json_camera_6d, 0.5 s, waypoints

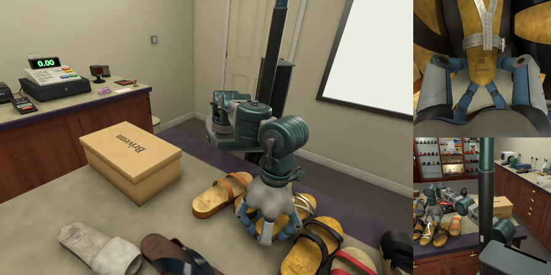R 136 231 505, -4 89 45, -21 43 -88, 48, tips 0 -45 156, 46 0 156, 0 22 154, -21 0 154. Camera 473, 4 -87 -50
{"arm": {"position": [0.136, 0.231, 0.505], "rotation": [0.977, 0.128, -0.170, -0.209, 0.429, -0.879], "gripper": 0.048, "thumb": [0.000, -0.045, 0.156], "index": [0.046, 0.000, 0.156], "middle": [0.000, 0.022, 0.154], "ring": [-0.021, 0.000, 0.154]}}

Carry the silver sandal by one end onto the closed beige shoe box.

{"arm": {"position": [0.141, 0.209, 0.493], "rotation": [0.977, 0.130, -0.171, -0.211, 0.429, -0.878], "gripper": 0.034, "thumb": [0.000, -0.025, 0.150], "index": [0.013, 0.002, 0.144], "middle": [-0.002, -0.006, 0.137], "ring": [0.006, 0.002, 0.137]}}
